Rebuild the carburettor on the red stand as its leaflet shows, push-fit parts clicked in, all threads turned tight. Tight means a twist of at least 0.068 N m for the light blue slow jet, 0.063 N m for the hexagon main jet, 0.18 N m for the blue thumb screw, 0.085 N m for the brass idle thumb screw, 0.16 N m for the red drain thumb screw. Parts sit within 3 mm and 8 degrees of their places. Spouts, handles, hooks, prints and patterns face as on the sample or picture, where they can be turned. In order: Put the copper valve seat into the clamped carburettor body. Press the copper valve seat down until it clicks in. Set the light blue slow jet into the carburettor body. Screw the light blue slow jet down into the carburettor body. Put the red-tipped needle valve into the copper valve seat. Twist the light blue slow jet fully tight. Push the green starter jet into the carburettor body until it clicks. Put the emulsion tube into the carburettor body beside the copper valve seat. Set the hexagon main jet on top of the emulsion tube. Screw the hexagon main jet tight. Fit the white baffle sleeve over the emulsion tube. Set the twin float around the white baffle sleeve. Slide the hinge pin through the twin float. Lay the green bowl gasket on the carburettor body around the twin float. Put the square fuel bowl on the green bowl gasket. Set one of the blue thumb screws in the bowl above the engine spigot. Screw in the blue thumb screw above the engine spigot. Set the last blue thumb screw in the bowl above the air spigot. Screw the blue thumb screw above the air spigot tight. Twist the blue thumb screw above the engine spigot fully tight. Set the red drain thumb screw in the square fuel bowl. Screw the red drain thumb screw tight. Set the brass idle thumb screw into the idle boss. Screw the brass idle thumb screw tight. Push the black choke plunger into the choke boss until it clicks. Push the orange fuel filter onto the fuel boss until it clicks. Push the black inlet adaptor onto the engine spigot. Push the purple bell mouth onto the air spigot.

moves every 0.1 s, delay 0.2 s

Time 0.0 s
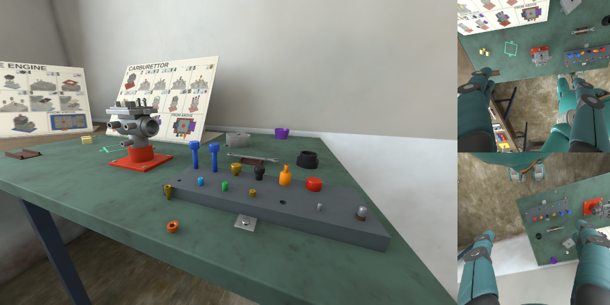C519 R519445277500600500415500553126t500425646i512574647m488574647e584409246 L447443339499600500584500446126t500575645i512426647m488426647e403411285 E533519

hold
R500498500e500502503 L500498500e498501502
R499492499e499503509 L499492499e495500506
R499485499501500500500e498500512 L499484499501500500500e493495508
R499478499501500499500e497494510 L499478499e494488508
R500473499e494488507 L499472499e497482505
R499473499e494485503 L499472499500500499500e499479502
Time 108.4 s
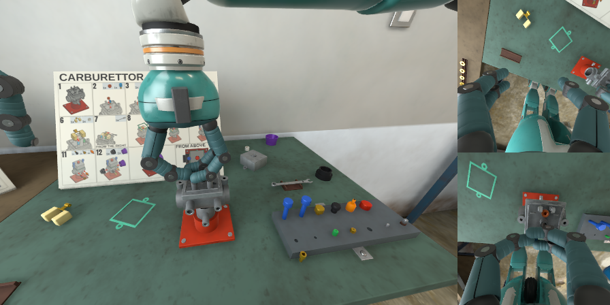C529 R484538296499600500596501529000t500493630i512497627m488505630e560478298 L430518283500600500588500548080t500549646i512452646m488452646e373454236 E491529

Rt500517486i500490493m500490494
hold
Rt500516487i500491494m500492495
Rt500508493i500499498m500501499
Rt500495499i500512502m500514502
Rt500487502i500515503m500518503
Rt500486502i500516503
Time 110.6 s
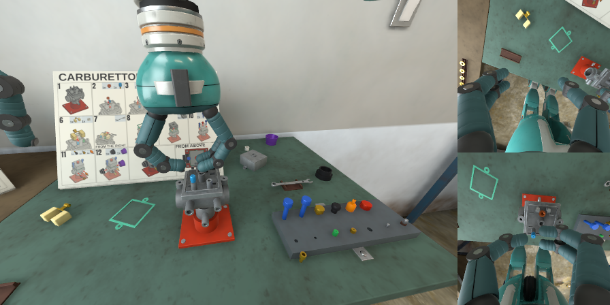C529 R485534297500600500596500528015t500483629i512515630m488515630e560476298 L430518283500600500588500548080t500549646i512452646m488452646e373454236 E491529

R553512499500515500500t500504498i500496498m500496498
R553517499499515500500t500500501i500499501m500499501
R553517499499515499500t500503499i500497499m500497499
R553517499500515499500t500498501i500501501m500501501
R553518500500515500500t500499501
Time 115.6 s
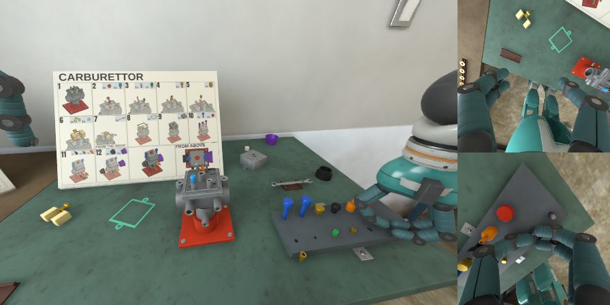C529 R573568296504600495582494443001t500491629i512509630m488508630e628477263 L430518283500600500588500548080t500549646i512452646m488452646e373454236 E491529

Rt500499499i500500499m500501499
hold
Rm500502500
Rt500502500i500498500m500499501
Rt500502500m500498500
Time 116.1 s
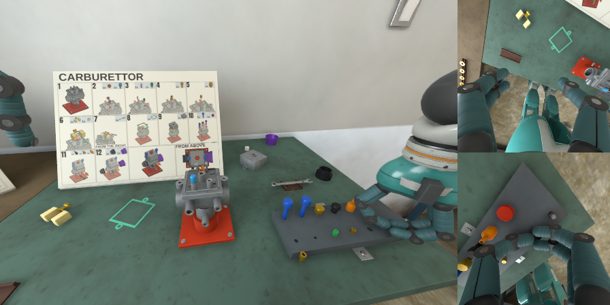C529 R573568296504600495582494443000t500491629i512507630m488506630e628477263 L430518283500600500588500548080t500549646i512452646m488452646e373454236 E491529

hold
hold
hold
hold
hold
R500499500
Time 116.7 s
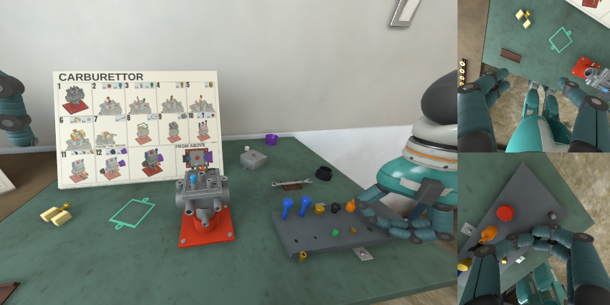C529 R572568296504600495582494443000t500492630i512507631m488505630e628477263 L430518283500600500588500548080t500549646i512452646m488452646e373454236 E491529

R500498500
R500497500500501500500
R500497500
hold
hold
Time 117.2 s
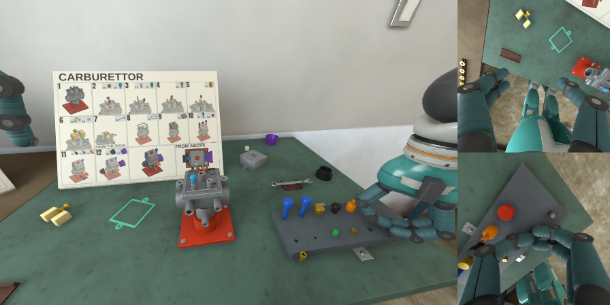C529 R572567296504600495582494443000t500492630i512507631m488505630e628476263 L430518283500600500588500548080t500549646i512452646m488452646e373454236 E491529

hold
R500501500
R500503500
hold
hold
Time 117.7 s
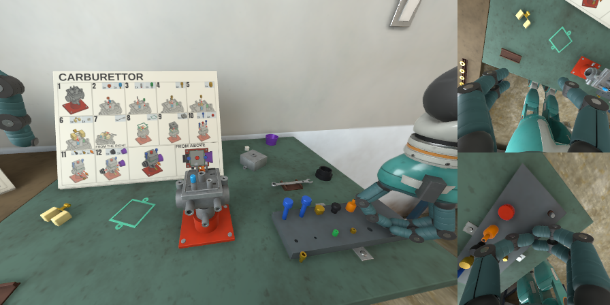C529 R572567296504600495582494443000t500492630i512507631m488505630e628477263 L430518283500600500588500548080t500549646i512452646m488452646e373454236 E491529

hold
Rt500501500i500499499
Rt500499500i500499500
Rt500498500i500502500m500502500
Rt500497500i500503500m500503500
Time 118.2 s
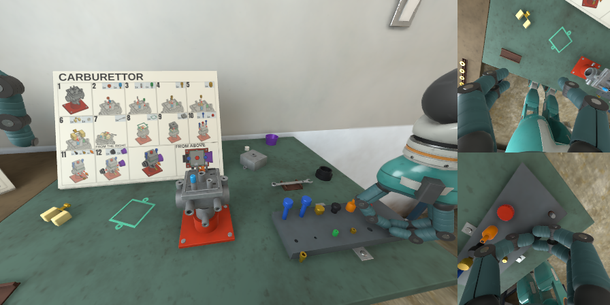C529 R572567296504600495582494443000t500492630i512507631m488505630e628477263 L430518283500600500588500548080t500549646i512452646m488452646e373454236 E491529

Rt500496500i500505500m500505500
Rt500496500i500506500m500506500
Rm500505501
Rm500504501
Ri500501500
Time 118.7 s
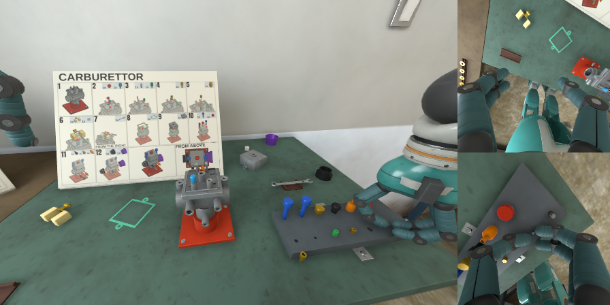C529 R572567296504600495582494443008t500487630i512512631m488511630e628477263 L430518283500600500588500548080t500549646i512452646m488452646e373454236 E491529

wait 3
R500497500
R500492500
R501483500502500501500
R502480500503500503500
R502489500503500503500
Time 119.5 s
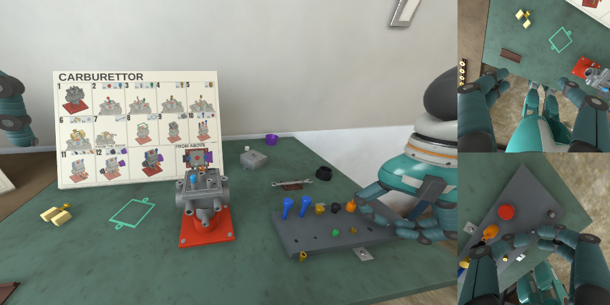C529 R572566296504600495582494443010t500486630i512513631m488513631e628476263 L430518283500600500588500548080t500549646i512452646m488452646e373454236 E491529

R501501500502500502500
hold
hold
hold
hold
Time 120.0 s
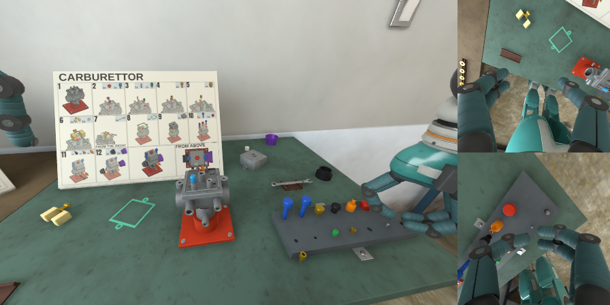C529 R573561296500600499582499443010t500486630i512513631m488513631e631472259 L430518283500600500588500548080t500549646i512452646m488452646e373454236 E491529

hold
R499504500499500499500
R499507500498499498500
R499507500498499498500
R499506500498500498500
R499506500
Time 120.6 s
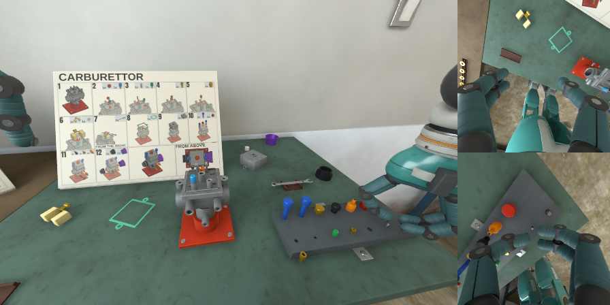C529 R573563296502600497582497443010t500486630i512513631m488513631e630473260 L430518283500600500588500548080t500549646i512452646m488452646e373454236 E491529

R500506501499500499500
R500506500
R500505500
hold
hold
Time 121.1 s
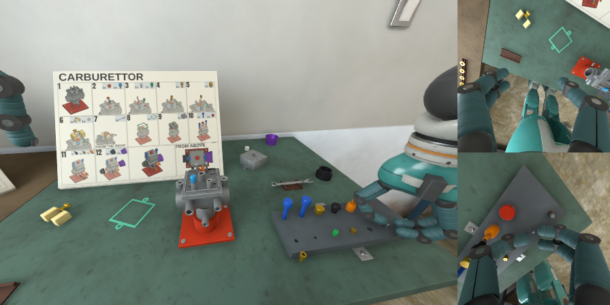C529 R572566296504600495582494443010t500486630i512513631m488513631e628476262 L430518283500600500588500548080t500549646i512452646m488452646e373454236 E491529

hold
R500501499
hold
R500502500
R500502500
R500502500
R500502500
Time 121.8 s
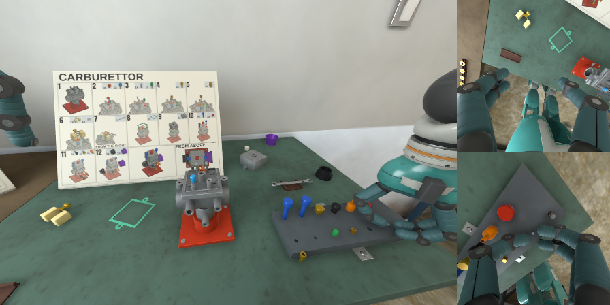C529 R573567296504600495582494443010t500486630i512513631m488513631e628477263 L430518283500600500588500548080t500549646i512452646m488452646e373454236 E491529

R500503500
R500500500
hold
Rt500499501
hold
hold
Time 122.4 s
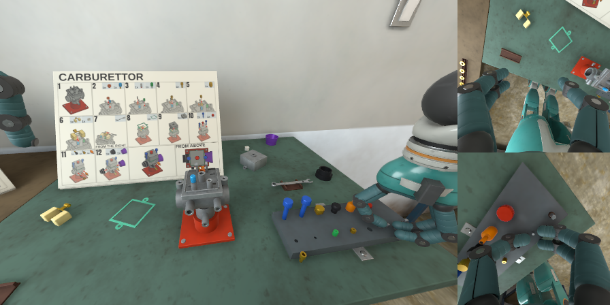C529 R573568296504600495582494443009t500486629i512513631m488513631e628477263 L430518283500600500588500548080t500549646i512452646m488452646e373454236 E491529

hold
Rt500501501i500498500m500498500
Rt500505500i500495500m500495500
Ri500494500
Rt500505500i500494500m500495500
Rt500504500i500494500m500495500
Rt500504500
Rt500499499i500499499m500500499
hold
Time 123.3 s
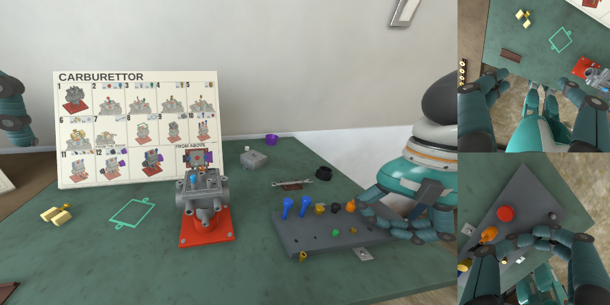C529 R572568296504600495582494443000t500492630i512507631m488507631e628477263 L430518283500600500588500548080t500549646i512452646m488452646e373454236 E491529

Ri500499498
Rt500502499i500498499m500499500
Rt500502500
hold
hold
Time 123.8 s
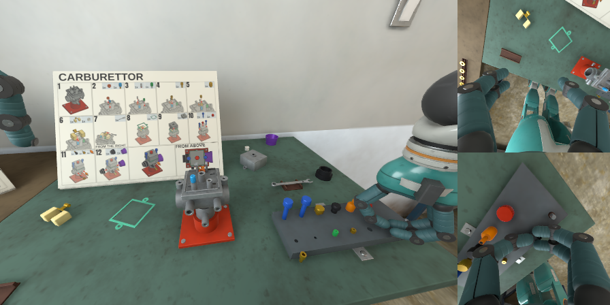C529 R573568296504600495582494443000t500491629i512506631m488506630e628477263 L430518283500600500588500548080t500549646i512452646m488452646e373454236 E491529

R500499500
R500498500
R500497500
R500497500499500500500
hold
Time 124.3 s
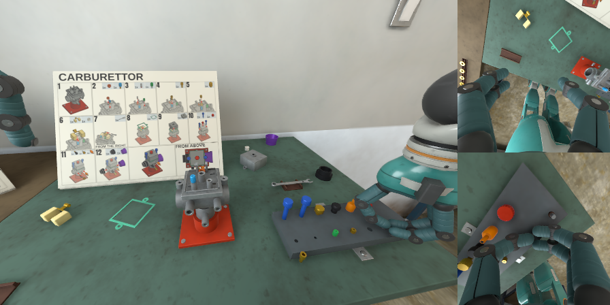C529 R572567296504600495582494443000t500491630i512507631m488505630e628477263 L430518283500600500588500548080t500549646i512452646m488452646e373454236 E491529

hold
hold
R500496500
R499492500
R497486501501496501500
